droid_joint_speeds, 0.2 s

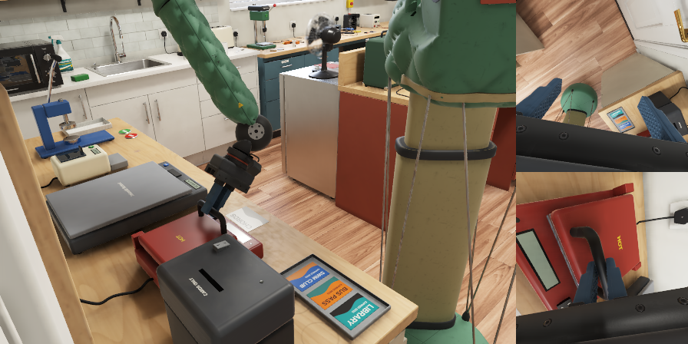R joints -1 104 -69 134 -12 -62 53, 322 -655 988, 48 -47 -73, 52 -51 68, 14. L joints 114 5 -119 72 -58 74 -123, 878 -137 1343, 0 0 -100, 0 -100 0, 110. Torso joints 926. Camera 1064 -424 1463, -88 -13 -45, -12 99 -5

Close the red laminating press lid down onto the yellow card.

[0.00, 0.00, -0.01, 0.00, -0.01, -0.01, 0.01, 1.00, 0.00, -0.01, 0.00, 0.00, 0.00, 0.00, 0.00, 0.00, -0.002]
